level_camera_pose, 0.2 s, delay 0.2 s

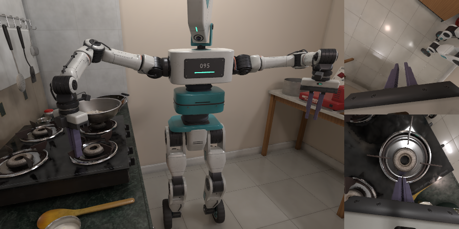R -361 403 653, -2 100 0, 87 1 -50, 3. L 619 345 844, 0 100 0, -84 0 55, 20. Base. Camera 545, -1 36 93, 100 2 0
R410601413498600500587501450003 L655586461500600500416500555020 B500500500

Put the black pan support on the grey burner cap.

R410603413498600500587501450000
